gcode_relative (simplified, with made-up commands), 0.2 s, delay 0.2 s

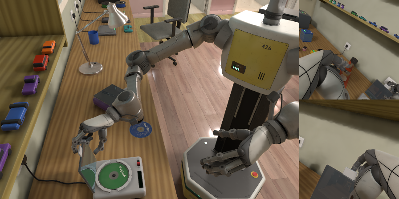R 833 -232 955, 57 10 -81, 79 -33 52, 38, tips 13 13 128, 16 88 129, 7 47 80, -11 43 71. L 628 122 1113, 28 -83 -48, -94 -34 4, 104, tips 9 10 133, 25 -112 135, 7 -113 135, -11 -113 131. Camera 1035 274 1600, -56 -54 -63, -70 71 1

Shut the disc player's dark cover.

T1 G91 G1 X-31.5 Y24.4 Z-5.3 A-1.7 B1.6 C-1.1 S38.6
